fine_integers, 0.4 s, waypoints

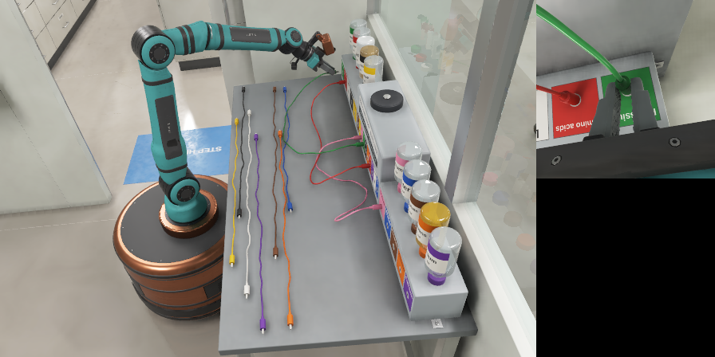R 686 392 65, 72 12 -68, -16 99 0, 13. Camera 733 -1285 1031, -16 72 -68, 99 12 -11
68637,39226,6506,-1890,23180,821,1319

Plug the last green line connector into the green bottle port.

69035,39289,5960,-1720,23157,747,18
